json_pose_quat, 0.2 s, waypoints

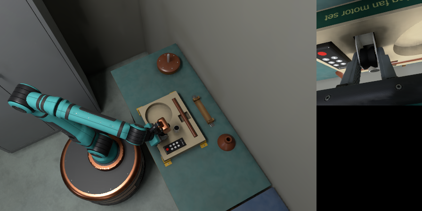R 425 -205 924, 59 2 -81, -3 100 0, 29. Camera 276 -624 2209, 14 41 -90, 91 -42 -5
{"arm": {"position": [0.425, -0.205, 0.924], "rotation": [0.309, -0.015, 0.951, 0.005], "gripper": 0.029}}

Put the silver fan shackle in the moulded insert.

{"arm": {"position": [0.425, -0.205, 0.912], "rotation": [0.310, -0.011, 0.951, 0.003], "gripper": 0.000}}
